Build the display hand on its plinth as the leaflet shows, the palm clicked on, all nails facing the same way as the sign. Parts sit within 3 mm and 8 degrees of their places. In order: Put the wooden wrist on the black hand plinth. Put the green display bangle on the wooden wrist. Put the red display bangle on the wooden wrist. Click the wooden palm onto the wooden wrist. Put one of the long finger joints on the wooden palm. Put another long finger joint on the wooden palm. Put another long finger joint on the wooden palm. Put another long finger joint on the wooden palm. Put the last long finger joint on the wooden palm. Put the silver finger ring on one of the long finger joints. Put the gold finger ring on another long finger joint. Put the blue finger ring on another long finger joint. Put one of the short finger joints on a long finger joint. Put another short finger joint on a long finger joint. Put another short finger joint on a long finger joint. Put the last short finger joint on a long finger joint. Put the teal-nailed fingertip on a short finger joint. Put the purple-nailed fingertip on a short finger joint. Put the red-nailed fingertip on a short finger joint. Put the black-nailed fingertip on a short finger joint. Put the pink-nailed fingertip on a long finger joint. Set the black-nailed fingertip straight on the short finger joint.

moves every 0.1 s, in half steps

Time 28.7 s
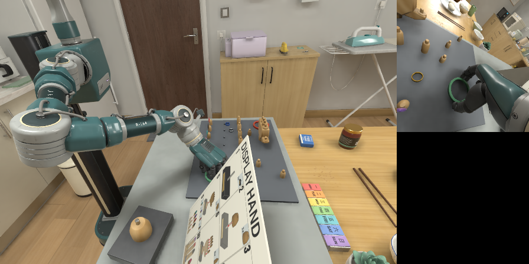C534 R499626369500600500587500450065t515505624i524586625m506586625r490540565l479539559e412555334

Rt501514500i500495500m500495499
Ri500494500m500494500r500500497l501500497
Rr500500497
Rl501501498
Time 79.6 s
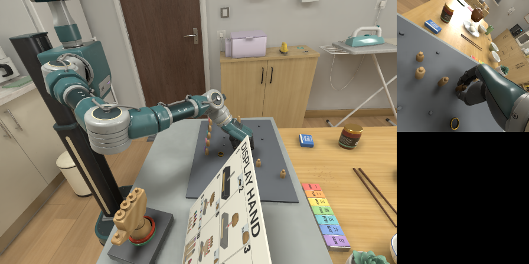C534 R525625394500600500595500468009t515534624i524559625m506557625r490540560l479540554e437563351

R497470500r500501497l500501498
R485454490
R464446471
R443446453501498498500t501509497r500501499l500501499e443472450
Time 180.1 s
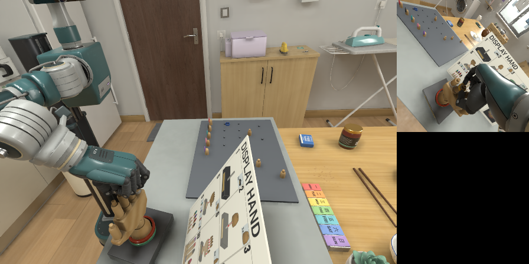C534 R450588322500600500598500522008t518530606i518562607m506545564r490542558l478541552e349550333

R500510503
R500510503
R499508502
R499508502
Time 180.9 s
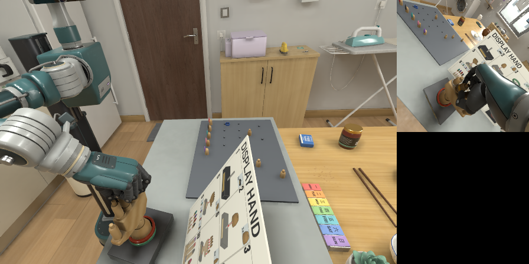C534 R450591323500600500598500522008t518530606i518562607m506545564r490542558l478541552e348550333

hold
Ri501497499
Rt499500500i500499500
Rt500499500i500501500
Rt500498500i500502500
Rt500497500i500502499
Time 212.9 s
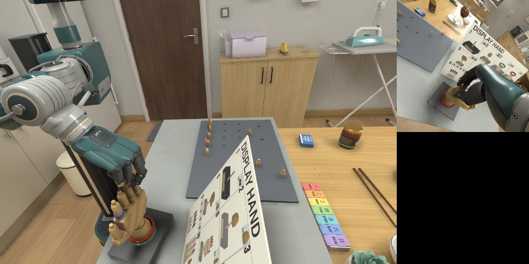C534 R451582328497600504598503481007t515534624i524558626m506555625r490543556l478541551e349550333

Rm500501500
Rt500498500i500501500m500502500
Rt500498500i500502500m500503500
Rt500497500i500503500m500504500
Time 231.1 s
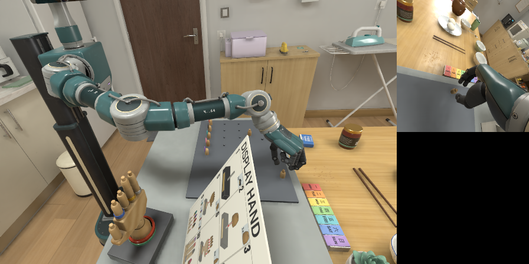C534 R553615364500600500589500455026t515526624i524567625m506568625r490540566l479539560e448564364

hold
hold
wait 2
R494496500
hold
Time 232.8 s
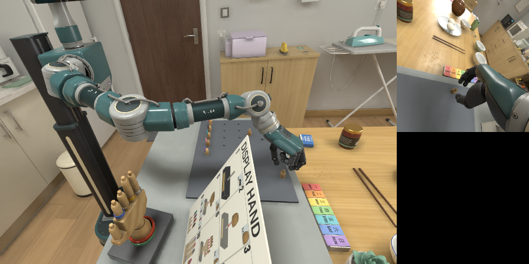C534 R553617364500600500589500455026t515526624i524567625m506568625r490540566l479539560e448565364

R497552500
R497540500
R496524502
hold
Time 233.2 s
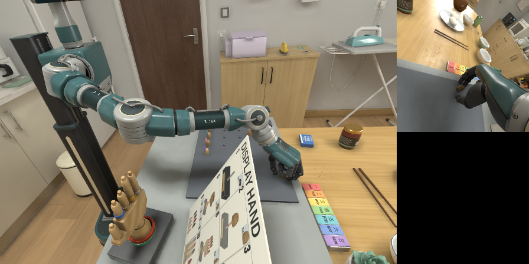C534 R553626363500600500589500455026t515526624i524567625m506568625r490540566l479539560e448568365

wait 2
Rt500502500i500498500m500498500
Rt500504500i500496500m500496500
Ri500496500m500496500
Rt500504500i500496500m500496500
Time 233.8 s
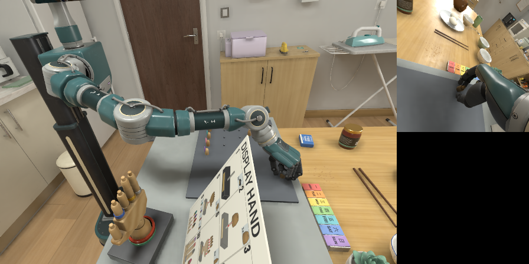C534 R553626363500600500589500455020t515529624i524564625m506564625r490540566l479539560e448568365

Rt500503500i500495500m500496500
Rt500503500m500496500
Rt500503500i500495500m500496500
Rt500503500m500496500
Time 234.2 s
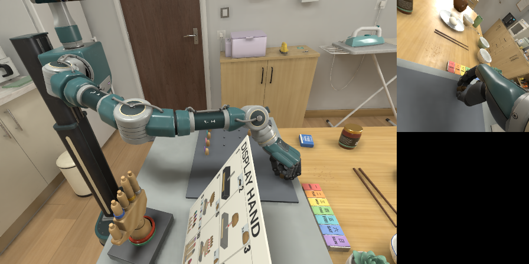C534 R553626363500600500589500455011t515533624i524559625m506560625r490540566l479539560e448568365

Rt500504500
Rt500502499m500499499
Rt501507498i499497499m500498499r500500498l500500498
Rt501509497i499496498m500497498r500500497
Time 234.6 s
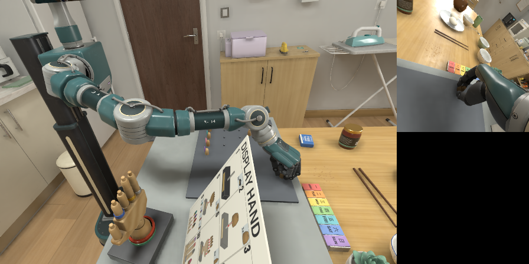C534 R553626363500600500589500455009t515534624i524557626m506559625r490540565l479539559e448568365

Rl501500497
Ri499495498m500495498r500500497
Rr500500497l501501497
Rt500508498
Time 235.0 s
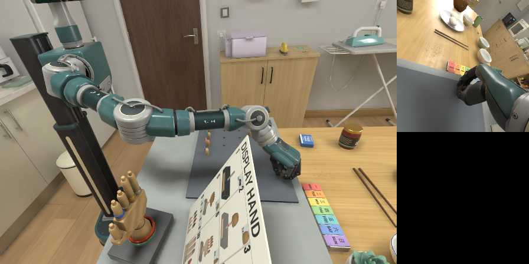C534 R553626363500600500589500455007t515535624i524557625m507558625r490540562l480539556e448568365

Rr500500497l500500498
R497494503l500500498
R496480502i499496499r500501497l500500498
R492462501
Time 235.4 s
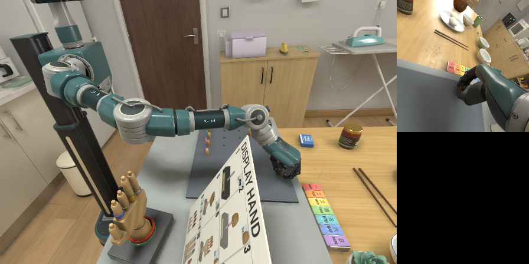C534 R553625364500600500589500455007t515535624i524557625m507558625r491540559l479540553e448567365

R469446497l500501498
R443440490
R419444483498500499500r499501499
R407450483e428478424
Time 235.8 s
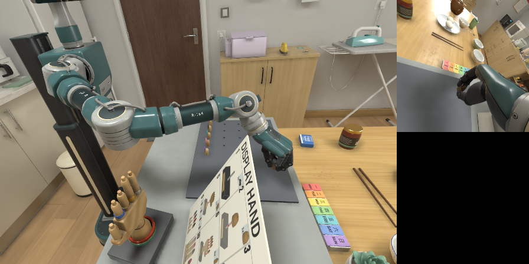C534 R542613361501600499589499455007t515535624i524557625m507558625r490541557l479541551e438563352

R401454483r499501499l500501500e421476429
R399454482e419478438
R399454482500498500500e417478444
R401454480e416476451
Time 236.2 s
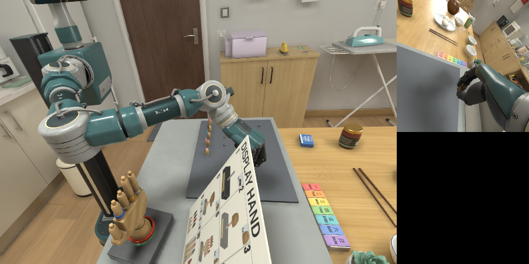C534 R521603357502600499589498455007t515535624i524557625m507558625r490542556l478542551e420558338

R402454476e413478459
R404452473500500500500
R406456468
R407456464500498500500
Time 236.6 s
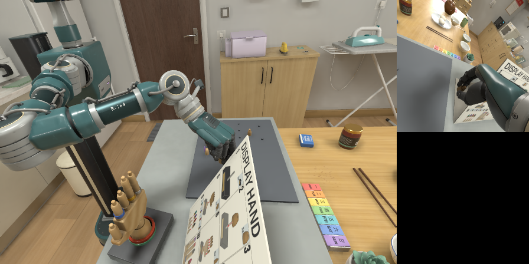C534 R501593351503600498590497456007t515535624i524557625m507558625r490542556l478542551e401553330

R408454460
R409452455e401480489
R412452452e403484493
R414452449500498500500
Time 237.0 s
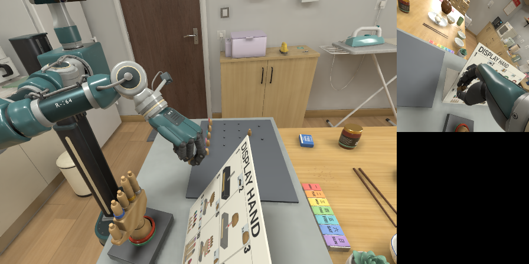C534 R481584342503600498590496456007t515535624i524557625m507558625r490542556l478542551e380548327

R415454448
R415456445
R417456444498500499500e412500516
R418460442
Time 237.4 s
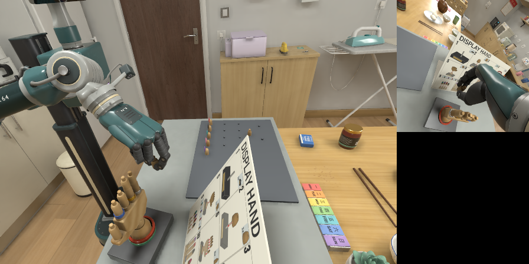C534 R464574330504600497590495457007t515535624i524557625m507558625r490542556l478542551e359546330

R419474443
R424492447499498502500
R449520467
R478538486
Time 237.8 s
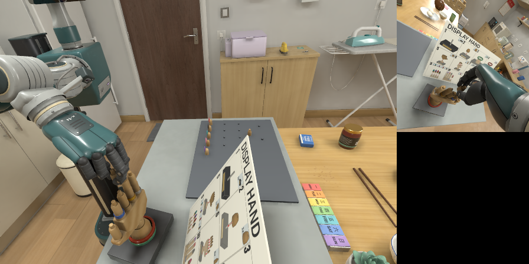C534 R448572319504600496591495458007t515535624i524557625m507558625r490542556l478542551e344546335

R496528499
R502510501
hold
hold
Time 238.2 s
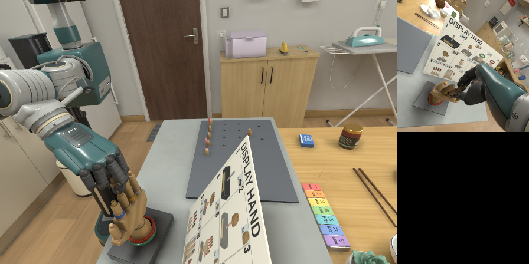C534 R448576318504600497591495458007t515535624i524557625m507558625r490542556l478542551e343546336

Rt502509498r500501499
hold
hold
R503500503
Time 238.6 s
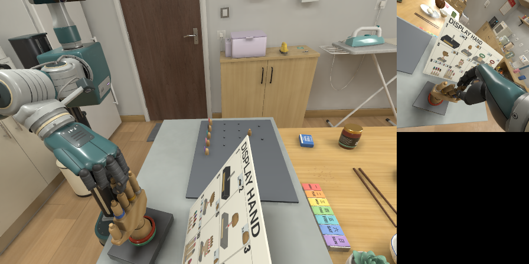C534 R448576318504600497591495458007t516535624i524557625m507558625r490543556l478542551e343546336

hold
hold
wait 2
Rt500509497
hold
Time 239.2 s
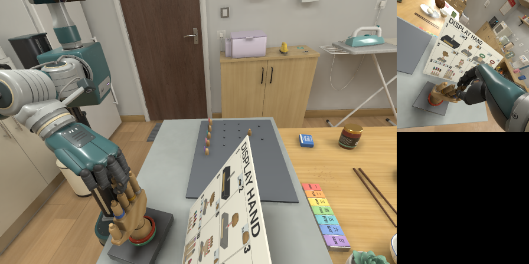C534 R448576318504600497591495458007t516535624i524557625m507558625r490543556l478542551e343546336

R500498503
hold
hold
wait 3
R499500504501500498500
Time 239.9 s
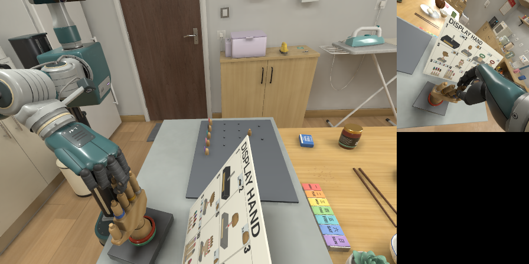C534 R448576318504600497591495458007t515535624i524557625m507558625r490543556l478542551e343546336

R499504504503500500500
R500506503504500501500
R502506501503500500500
R500506500
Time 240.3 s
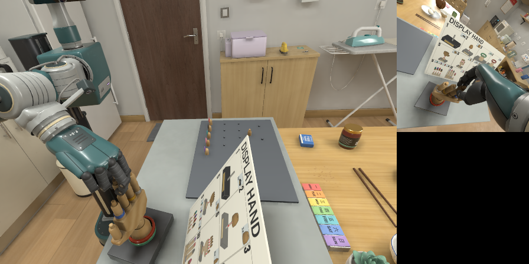C534 R448578318504600499591496458007t515535624i524557625m507558625r490543556l478542551e343546336

R500506500
R500506500
R500506503
R500504503
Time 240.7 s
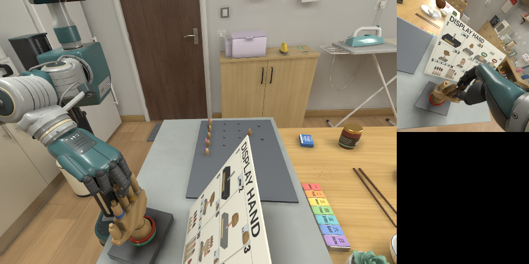C534 R448579318504600499591496458007t515535624i524557625m507558625r490543556l478542551e343546336

R500502503
hold
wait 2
R499504502
R499508502
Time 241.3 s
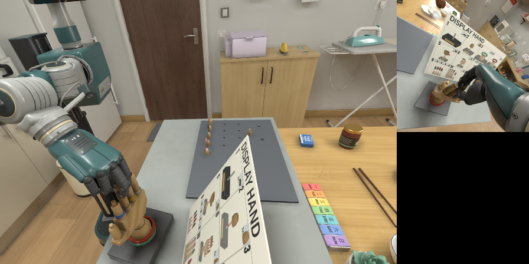C534 R448580318504600499591496458007t515535624i524557625m507558625r490543556l478542551e343546336

R500508503e501510498
Re504508498
R500500503
hold
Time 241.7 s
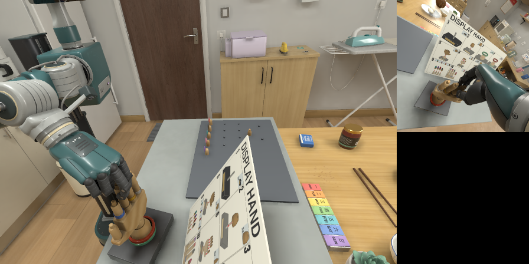C534 R448580318504600499591496458007t515535624i524557625m507558625r490543556l478542551e343547336

hold
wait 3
Rt500506498i499497499m499497499
Rt500502500i500499500m500499500
Rt500499500i500501500m500501500
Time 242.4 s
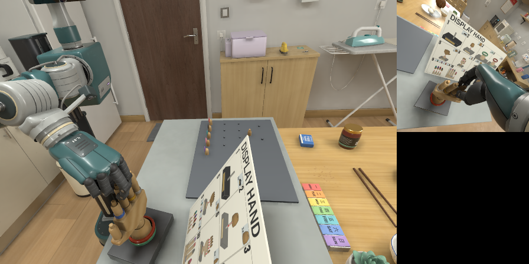C534 R448580318504600499591496458008t515535624i524558626m506558625r490543556l478542551e343547336

Rt500499500i500501500
Rt500498500i500502500m500502500
Rt500498500i500503500m500503500
R500498503t500494500i500507500m500506500r500499501l500499501
Rt500495500r500497503l500498504
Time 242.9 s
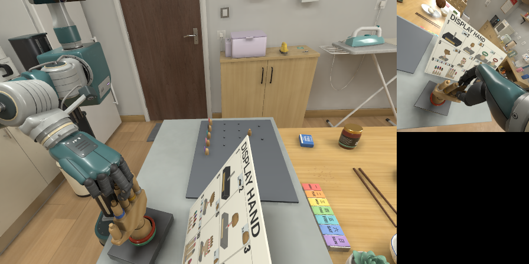C534 R448581318504600499591496458015t515531624i524562625m506562625r490542556l478541551e343547336

Rr500498506l500499503
Rr500499504l501499505
Rr500500503l501499504
Rr500500502l501499504
